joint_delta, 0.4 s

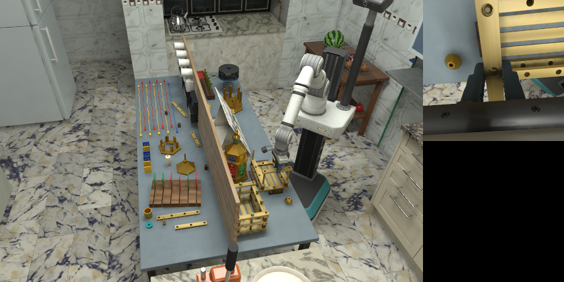R joints -5 43 97 0 41 -132, 625 50 158, 0 0 -100, -69 -72 0, 21. Torso joints 600. Base. Camera 1823 480 1369, -62 -45 -64, -58 81 0

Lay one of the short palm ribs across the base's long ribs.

R500510500500489500490 B500500500
